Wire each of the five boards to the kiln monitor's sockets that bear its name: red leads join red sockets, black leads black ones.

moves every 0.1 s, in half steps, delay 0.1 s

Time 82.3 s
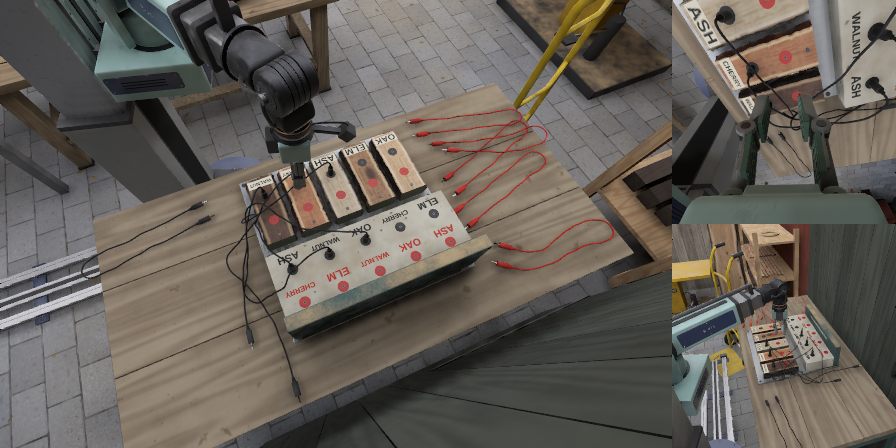C566 R477646340499600500510500400030e463592360

R459500382498540468500
R458506377495538468500
R456512372495538468500
R456518370492538468500
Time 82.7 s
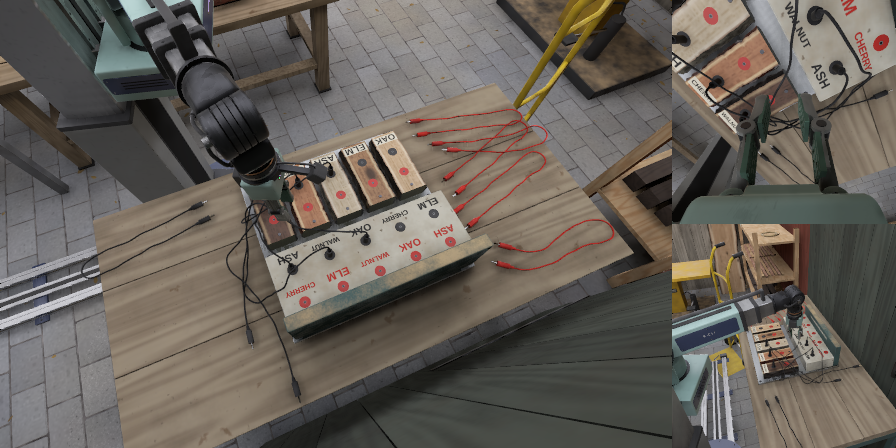C566 R472646323514599499490500400030e450592345

R459522369491538470500
R462528369488538470500
R465532372487538469500
R468538374487538469500
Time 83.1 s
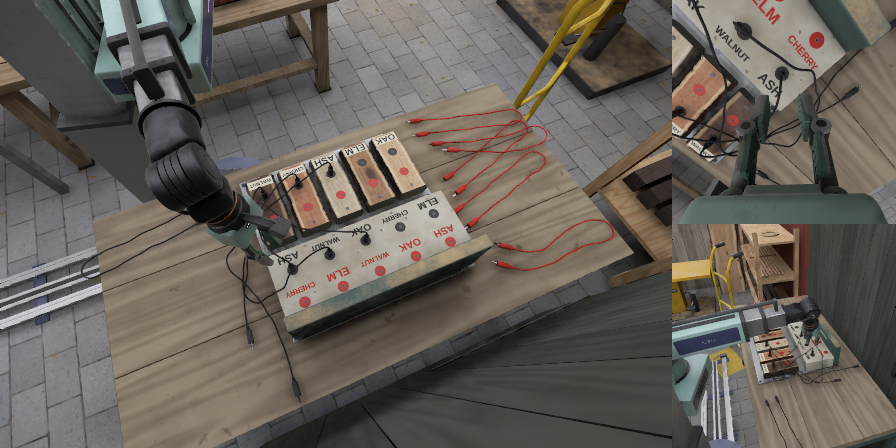C566 R465649302530595491470500405030e438597330

R471544377484538469500
R477550382483538471500
R485556388481538472500
R492562398479538472500
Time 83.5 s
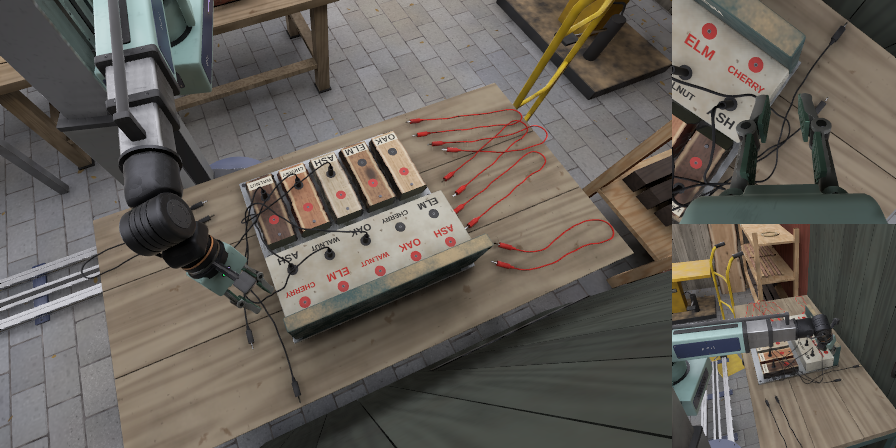C566 R461657280544586474448501414030e429606320

R498568406477538474500
R504570418474538474500
R509574428474538474500
R514574444473538476500
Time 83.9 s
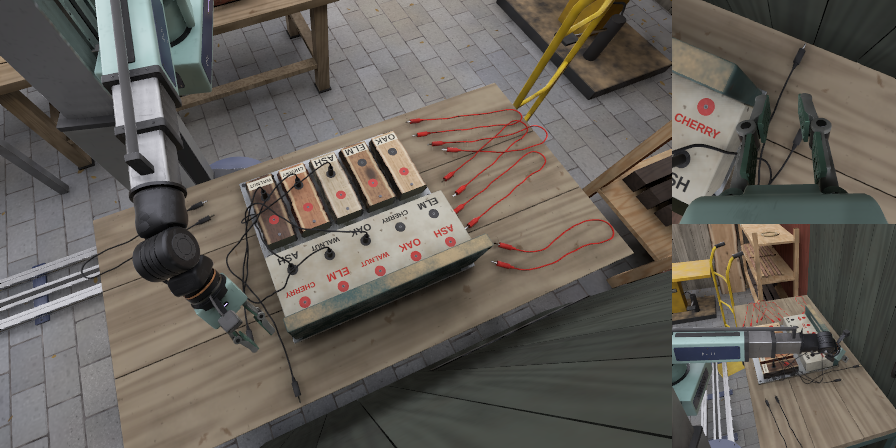C566 R461666266549576457433500425030e426620315

R515570458474536479500
R514558476475530483500
R510542488482524488500
R504524495488516493500
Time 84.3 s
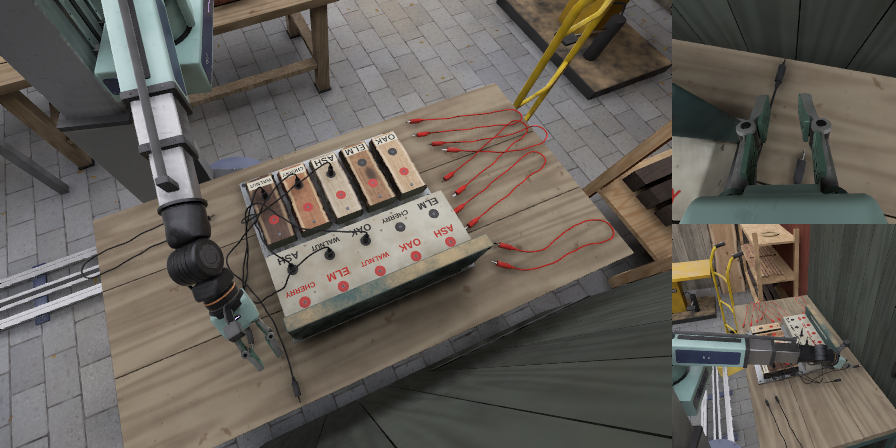C566 R463678258547561436419500441030e429636317

hold
hold
hold
hold
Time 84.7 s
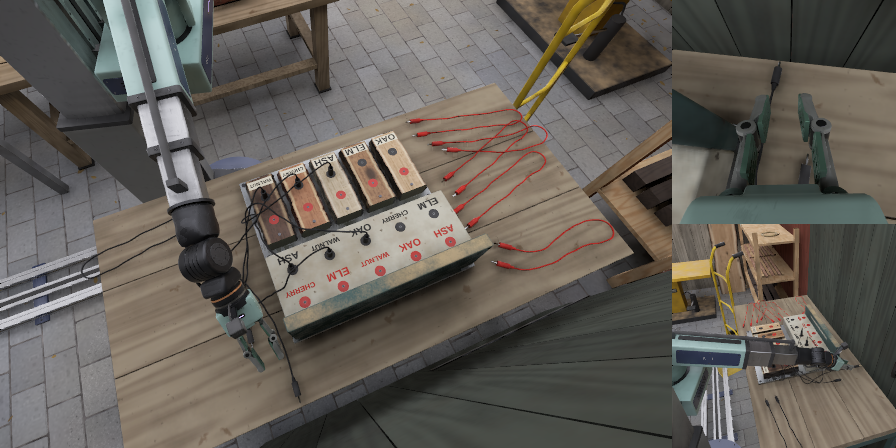C566 R463680258544557431416500446030e430640319

R519508482
R536514465
R547524451
R550530448
R546540452
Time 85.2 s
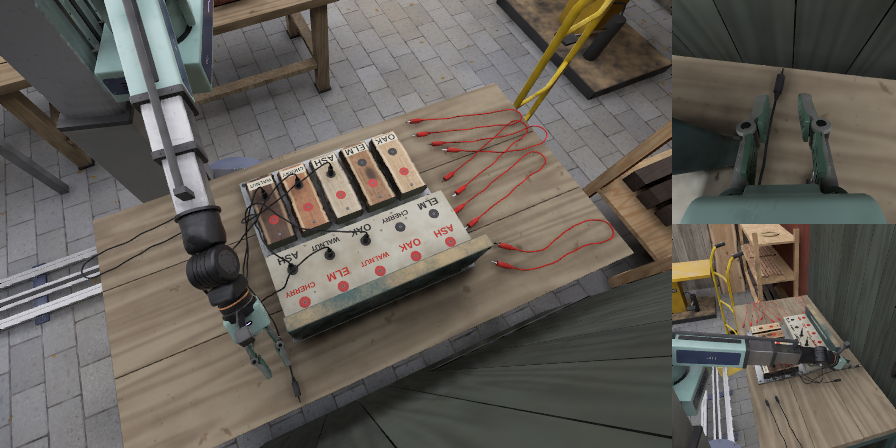C566 R468682253544558431416500446030e434642315

R541548459
R529546470
R518534481
R508520491
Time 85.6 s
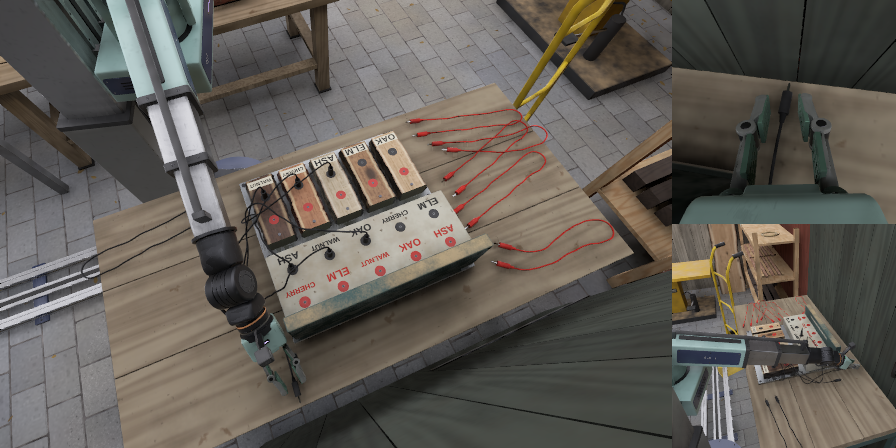C566 R474689246544558431416500446030e441649308

hold
hold
hold
hold
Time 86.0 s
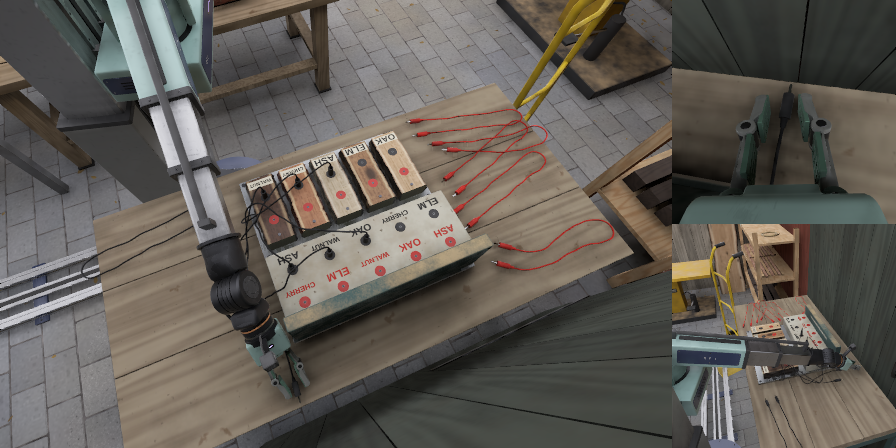C566 R475691245544558431416500446030e442651307

R500500500500502500470
hold
hold
R500500500500500500500
hold
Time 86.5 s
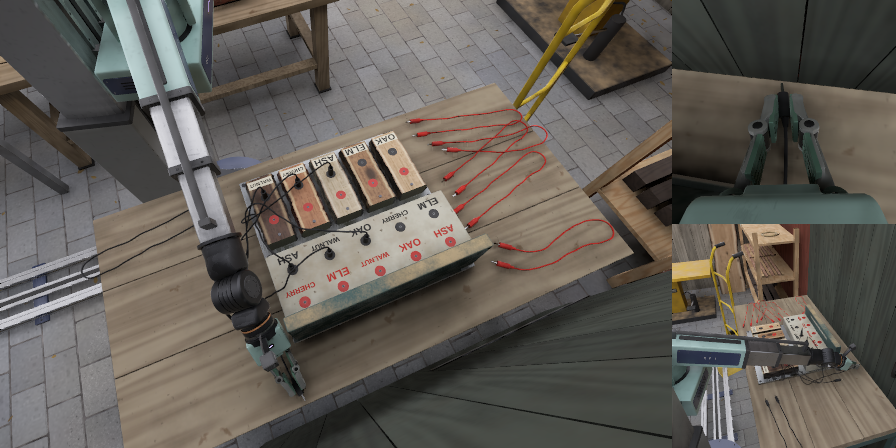C566 R475691245544557431416500446011e442651307

hold
R497490500503496503500
R496468499507490503500
R493436499515482510500
